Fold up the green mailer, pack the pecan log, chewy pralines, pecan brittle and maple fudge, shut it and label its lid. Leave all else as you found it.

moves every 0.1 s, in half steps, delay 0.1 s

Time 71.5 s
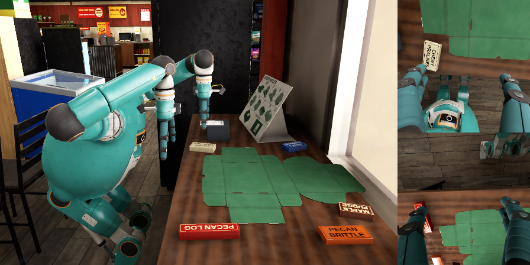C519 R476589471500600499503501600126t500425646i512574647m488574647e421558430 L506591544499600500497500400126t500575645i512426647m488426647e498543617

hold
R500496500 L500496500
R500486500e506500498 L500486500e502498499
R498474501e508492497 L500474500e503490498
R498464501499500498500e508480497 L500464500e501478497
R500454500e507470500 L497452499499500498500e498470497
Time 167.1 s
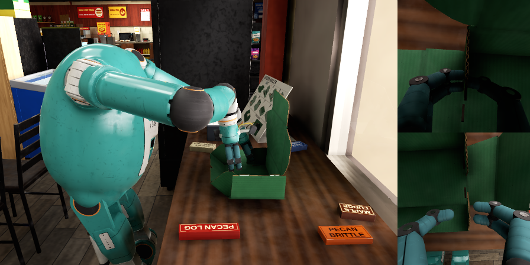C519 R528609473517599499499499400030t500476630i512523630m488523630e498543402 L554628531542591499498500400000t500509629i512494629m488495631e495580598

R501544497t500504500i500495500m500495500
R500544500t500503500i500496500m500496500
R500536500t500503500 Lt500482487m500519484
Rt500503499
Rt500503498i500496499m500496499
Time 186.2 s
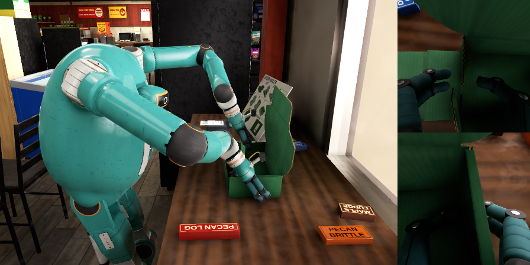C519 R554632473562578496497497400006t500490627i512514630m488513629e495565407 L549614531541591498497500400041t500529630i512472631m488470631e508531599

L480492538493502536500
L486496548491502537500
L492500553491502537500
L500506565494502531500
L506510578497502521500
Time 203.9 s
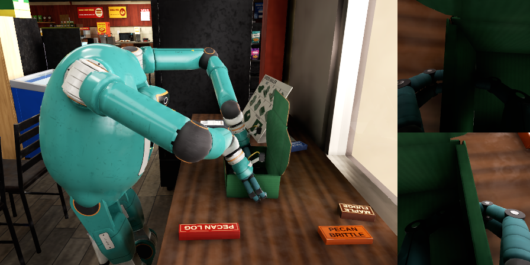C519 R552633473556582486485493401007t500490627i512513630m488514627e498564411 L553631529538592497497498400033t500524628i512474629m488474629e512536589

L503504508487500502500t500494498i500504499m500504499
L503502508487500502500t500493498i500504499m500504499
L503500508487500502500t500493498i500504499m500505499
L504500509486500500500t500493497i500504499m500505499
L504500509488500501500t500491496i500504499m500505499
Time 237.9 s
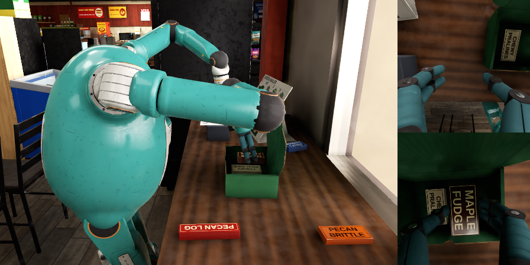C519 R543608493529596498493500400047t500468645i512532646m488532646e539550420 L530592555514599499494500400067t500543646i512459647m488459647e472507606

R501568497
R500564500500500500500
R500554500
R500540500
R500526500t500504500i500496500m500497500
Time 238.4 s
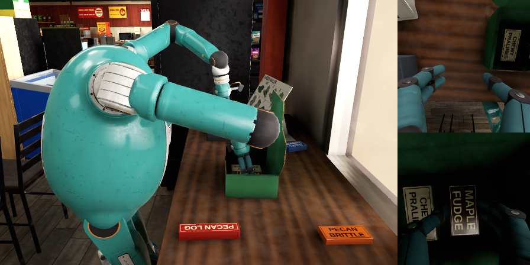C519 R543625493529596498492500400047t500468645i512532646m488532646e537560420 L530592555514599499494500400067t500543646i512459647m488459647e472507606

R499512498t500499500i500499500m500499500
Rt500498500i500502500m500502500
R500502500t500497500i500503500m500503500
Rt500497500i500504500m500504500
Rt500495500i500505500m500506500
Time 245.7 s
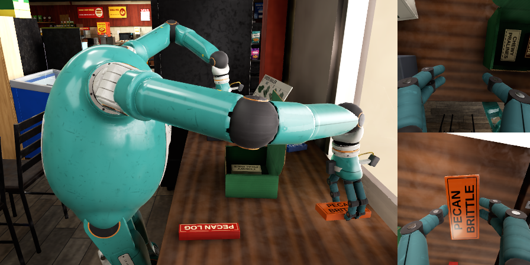C519 R591609422510599501520498402051t500465646i512533647m488533646e525543378 L530592555514599499494500400067t500543646i512459647m488459647e472507606

R406450508497462509500
R404450507498462511500
R405448509498462511500
R415448509499466510500
R448466506500480507500
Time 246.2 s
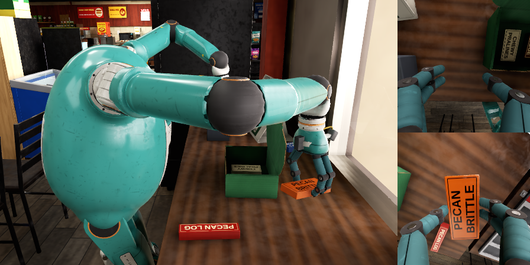C519 R566595424503600500553498415051t500465646i512533647m488533646e516533367 L530592555514599499494500400067t500543646i512459647m488459647e472507606

R482488502501492504500
R498500501
hold
hold
B497504494
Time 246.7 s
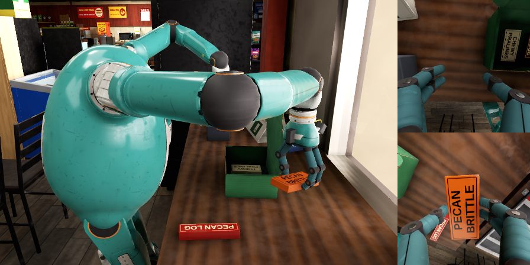C519 R562592424500600500558500419051t500465646i512533647m488533646e514530365 L530592555514599499494500400067t500543646i512459647m488459647e472507606

B493511485
B488518474
B483525466
B480530459
B478533454
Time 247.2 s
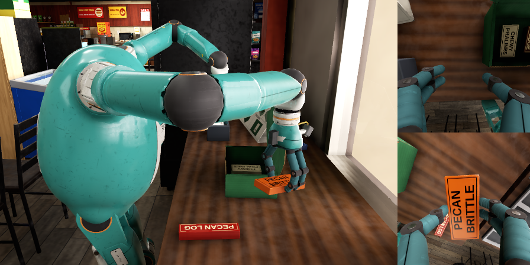C519 R549593421500600500551500414051t500465646i512533647m488533646e500530366 L528592554514599498485500401067t500543646i512459647m488459647e475507609

B478534451
B478534452
B479532456
B482527462
B486521469
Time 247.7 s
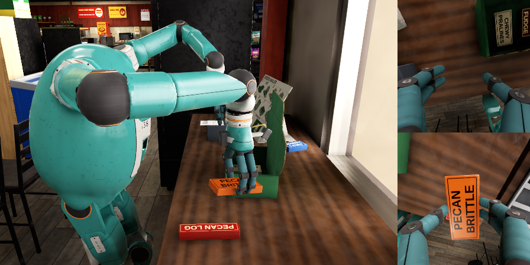C519 R522592419500600500536500407051t500465646i512533647m488533646e464530373 L524592554513599495469500405067t500543646i512459647m488459647e481507616

B490515479
B495507490
hold
hold
hold
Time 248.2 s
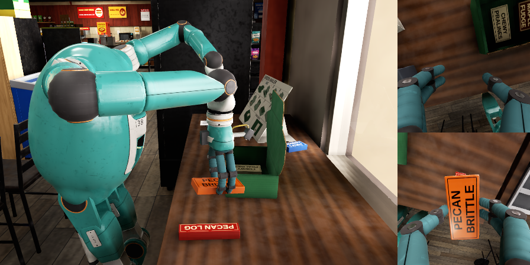C519 R514592419500600500531500405051t500465646i512533647m488533646e451530378 L524592553513599495464500407067t500543646i512459647m488459647e484507619

hold
hold
R515500540502486499500
R529504579504470499500
R535504595503464501500
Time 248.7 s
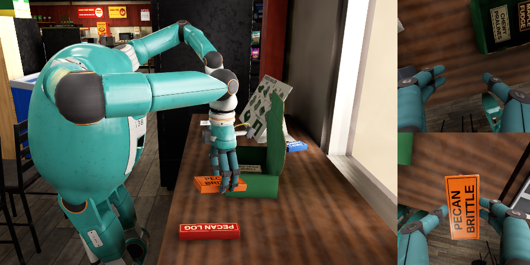C519 R516593424501600501537501407051t500465646i512533647m488533646e453531378 L523592553513599495464500407067t500543646i512459647m488459647e484507619

R536500596502464499500
R535498595503464498500
R532496594506464498500
R534496593506464498500
R535498595505464497500
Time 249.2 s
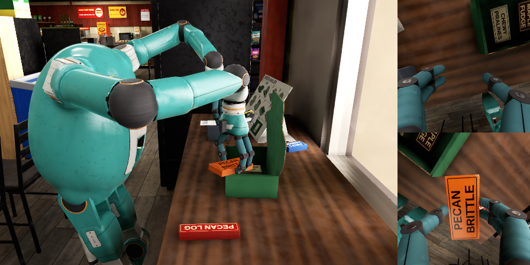C519 R525592450500600505566503425051t500465646i512533647m488533646e471537391 L524592553513599495464500407067t500543646i512459647m488459647e484507619

R536498596503466498500
R533498596503466498500
R532496594504464495500
R534496593504464495500
R534496593505466497500
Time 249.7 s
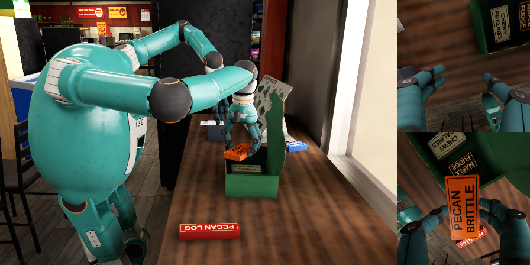C519 R534592476501600508587503451051t500465646i512533647m488533646e487540409 L524592553513599495464500407067t500543646i512459647m488459647e484507619

R535498595505466497500
R534506593504464495500
R532520587504464495500
R524550564504466495500
R514570539503470493500
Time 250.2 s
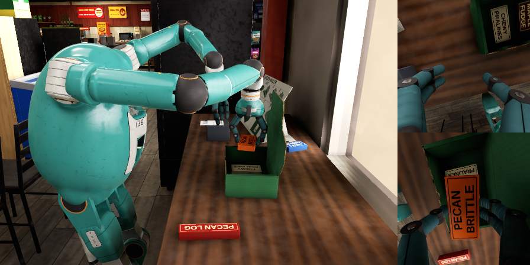C519 R543595500500599512598502482051t500465646i512533647m488533646e496541432 L524592553513599495464500407067t500543646i512459647m488459647e484507619

R507554517502482496500
hold
hold
hold
hold
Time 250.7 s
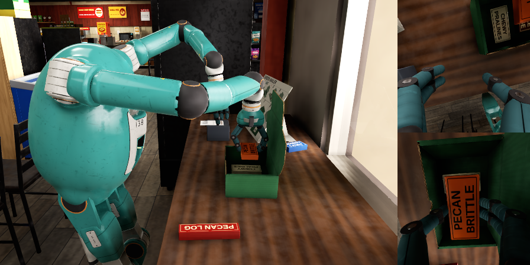C519 R544603504501599514600500493051t500465646i512533647m488533646e496546437 L524592553513599495464500407067t500543646i512459647m488459647e484507619

hold
R500500500
R502502499
hold
R499500498
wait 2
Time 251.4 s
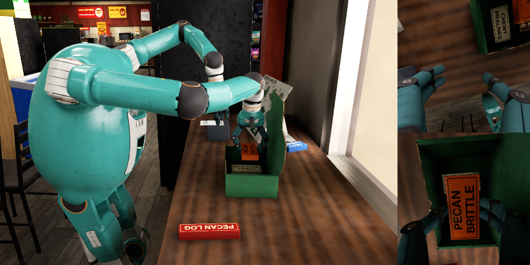C519 R544604504501599514600500493051t500465646i512533647m488533646e496546437 L524592553513599495464500407067t500543646i512459647m488459647e484507619

R502530506
R502562511
R498574508500498500500
R501566502
R500554500
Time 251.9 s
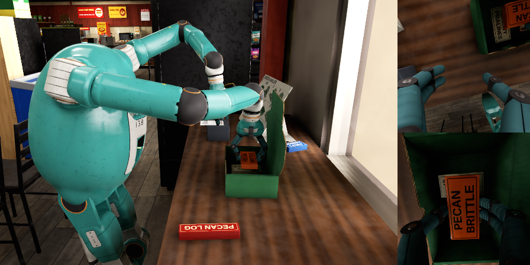C519 R544614505501599514600500493051t500465646i512533647m488533646e496551439 L524592553513599495464500407067t500543646i512459647m488459647e484507619

R501540497t500507498i500495499m500495499
R500520500t500503500i500498500m500498500
R500506500t500499500i500501500m500501500
Rt500498500i500502500m500502500
Rt500497500i500503500m500503500
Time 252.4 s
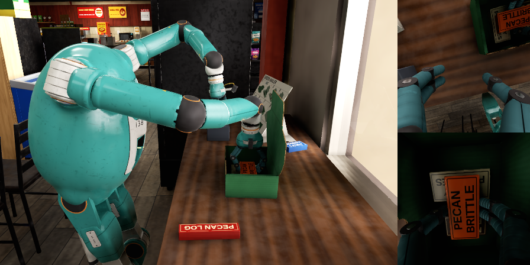C519 R544623505501599514600500494053t500464646i512534647m488534647e495556440 L524592553513599495464500407067t500543646i512459647m488459647e484507619

Rt500496500i500504500m500504500
R500500500t500494500i500506500m500506500
hold
hold
Rt500499500
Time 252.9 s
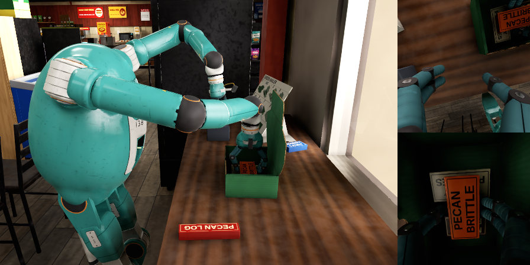C519 R544623505501599514600500494065t500458646i512540647m488540647e495556440 L524592553513599495464500407067t500543646i512459647m488459647e484507619

hold
hold
R500462500t500502500i500499500m500499500
R500424500t500505500i500496500m500496500
R498400501500504500500t500501500i500499500m500499500
R493402497500510500500t500505500i500496500m500496500
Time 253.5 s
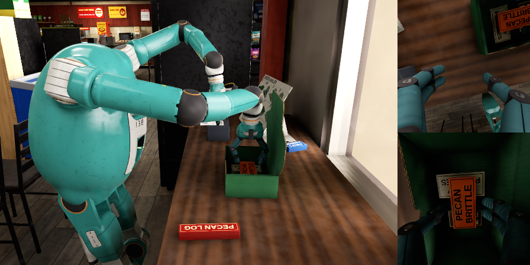C519 R544612505501599514600499493063t500460646i512539647m488539647e496551439 L524592553513599495464500407067t500543646i512459647m488459647e484507619

R480416477498520501500t500500499i500500499m500499500
R464440454497530502500i500500499m500500499
R450468437497536502500t500498500i500501500m500501500
R443486430499538503500
R441498426499538503500
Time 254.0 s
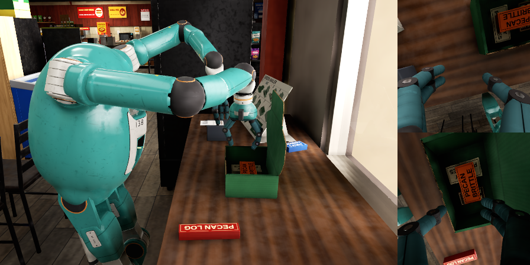C519 R535596494504599511595500469062t500460645i512539646m488539646e494542426 L524592553513599494464500407067t500543646i512459647m488459647e484507619

R442506428498538501500
R440512429498538501500
R440512429498538501500
R442512428498538501500
R444514427498538501500
